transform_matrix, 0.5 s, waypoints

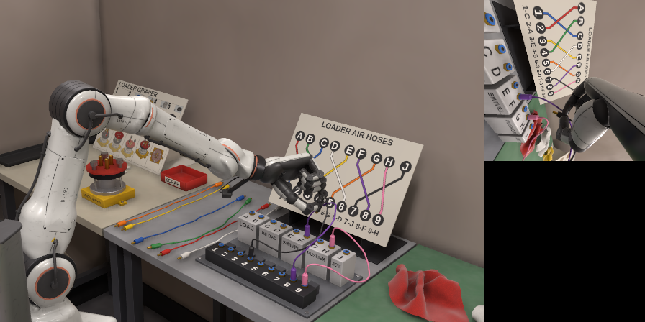R 517 -541 202, -18 -79 -58, 90 -37 22, 0, tips 24 53 154, 26 80 157, 9 64 89, -15 61 79, -31 60 72. Base. Camera -938 -658 890, 91 21 -36, 23 -97 2
matrix: 0.394 0.901 -0.183 0.517 0.485 -0.373 -0.791 -0.541 -0.781 0.223 -0.584 0.202; gripper: 0.000; thumb: 0.024 0.053 0.154; index: 0.026 0.080 0.157; middle: 0.009 0.064 0.089; ring: -0.015 0.061 0.079; little: -0.031 0.060 0.072
base: 0.000 0.000 0.000

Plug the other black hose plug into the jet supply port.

matrix: 0.230 0.885 -0.406 0.489 0.330 -0.463 -0.823 -0.623 -0.915 0.056 -0.399 0.169; thumb: 0.028 0.078 0.139; index: 0.031 0.056 0.141; little: -0.030 0.059 0.072
